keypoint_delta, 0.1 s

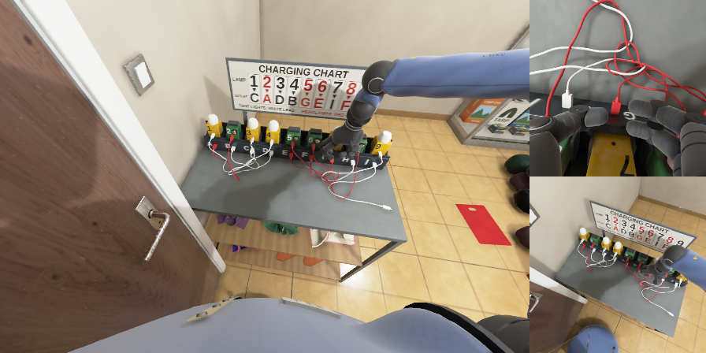R 304 618 597, -3 99 15, -100 -3 5, 25, tips 0 -24 159, 15 23 160, -15 23 160. Base. Camera 712, 0 79 62, 100 0 0

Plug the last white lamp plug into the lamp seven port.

R503465463503501493504501502t500500500i500501500m500500500 B500500500
